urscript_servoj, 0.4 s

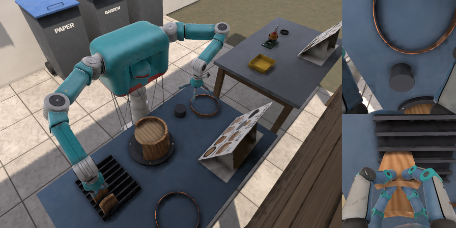R joints 81 75 -97 60 110 -79 -50, 495 -565 146, -9 -1 -100, 67 74 -7, 15, tips 0 -15 121, 15 0 121, 0 14 120, -14 0 120. L joints 79 64 -83 128 -96 77 116, 354 217 125, 1 0 -100, 82 57 1, 126, tips 0 105 99, 104 0 100, 0 -104 100, -104 0 100. Torso joints 440. Base. Camera 972 -570 1067, -48 44 -76, 67 74 1
servoj([1.4191, 1.3057, -1.6989, 1.0481, 1.9266, -1.3732, -0.8661]) # right
rq_move(224) # right
set_thumb([0.000, -0.015, 0.121]) # right
set_index([0.015, 0.000, 0.121]) # right
set_middle([0.000, 0.014, 0.120]) # right
set_ring([-0.014, 0.000, 0.120]) # right
servoj([1.3777, 1.1145, -1.4480, 2.2328, -1.6710, 1.3362, 2.0194]) # left
rq_move(0) # left
set_thumb([0.000, 0.105, 0.099]) # left
set_index([0.104, 0.000, 0.100]) # left
set_middle([0.000, -0.104, 0.100]) # left
set_ring([-0.104, 0.000, 0.100]) # left
set_torso([0.440])
set_base([0.000, 0.000, 0.0000])

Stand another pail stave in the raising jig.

servoj([1.4793, 1.3475, -1.6839, 1.1058, 1.9004, -1.4365, -0.8408]) # right
rq_move(254) # right
set_thumb([0.000, 0.003, 0.110]) # right
set_index([-0.014, 0.000, 0.100]) # right
set_middle([0.000, -0.011, 0.103]) # right
set_ring([0.012, 0.000, 0.103]) # right
servoj([1.3774, 1.1157, -1.4480, 2.2342, -1.6716, 1.3357, 2.0196]) # left
set_index([0.105, 0.000, 0.099]) # left
set_middle([0.000, -0.106, 0.098]) # left
set_ring([-0.106, 0.000, 0.098]) # left
